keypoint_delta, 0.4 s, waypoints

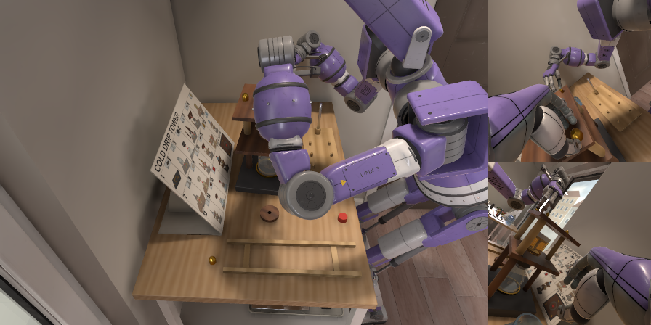R 87 629 1064, -41 80 -44, -53 -60 -59, 34, tips 15 22 125, 23 71 126, 7 71 125, -10 40 66. L 83 503 752, 0 100 0, -19 0 -98, 25, tips 16 -27 125, 24 -66 126, 6 -67 126, -10 -40 66. Base. Camera 827, -4 68 73, 100 5 0

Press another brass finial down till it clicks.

R500500500502503503498498498t500500500m500501500r500500500 L499513499502501503500501494t500500500i500499500r500500500
